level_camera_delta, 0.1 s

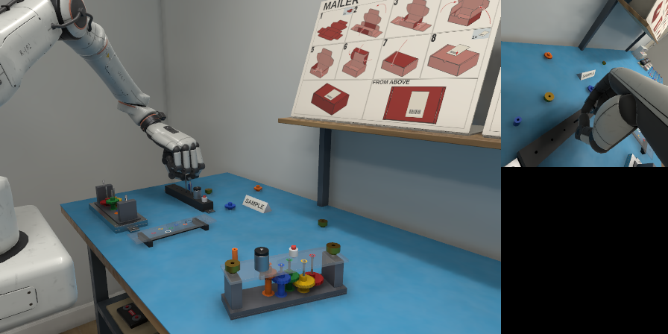R -202 300 1087, 9 100 -3, 93 -10 -37, 0, tips 25 55 154, 27 76 156, 9 62 104, -14 57 93, -30 56 84. Base. Camera 361, 0 23 97, 100 1 0

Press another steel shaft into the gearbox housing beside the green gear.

R497466497500502500500t501506497i501495497m500500495r500500496l501500496 B500500500
